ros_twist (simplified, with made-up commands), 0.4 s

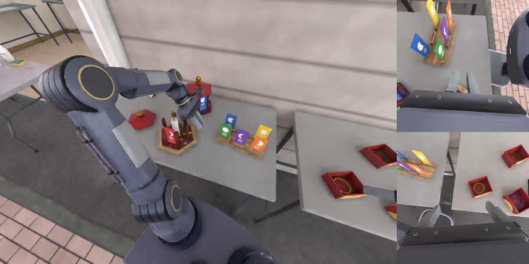R 408 -328 279, 46 21 -86, 41 -91 0, 110. L 407 275 188, 9 -53 -84, -98 -17 0, 18. Camera 35 42 674, 53 34 -78, 55 -84 0

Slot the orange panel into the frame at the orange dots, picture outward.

right_twist: {linear: {x: 0.000, y: -0.001, z: 0.000}, angular: {x: 0.00, y: 0.00, z: 0.00}}
right_gripper: {position: 0.110}
left_twist: {linear: {x: 0.112, y: -0.217, z: 0.001}, angular: {x: 0.00, y: -0.01, z: -0.10}}
left_gripper: {position: 0.026}
